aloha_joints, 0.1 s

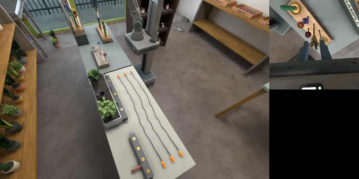R joints 34 17 -16 86 4 77 -101, 405 -356 338, -1 -1 -100, 79 -62 0, 27. Torso joints 550. Base. Camera 712 1116 873, -28 -48 -83, -88 47 4
[0.585, 0.302, -0.274, 1.503, 0.074, 1.348, -1.768, 0.25, 0.550, 0.000, 0.000, 0.000]

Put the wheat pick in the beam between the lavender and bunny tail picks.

[0.590, 0.304, -0.275, 1.523, 0.075, 1.326, -1.775, 0.23, 0.550, 0.000, 0.000, 0.000]
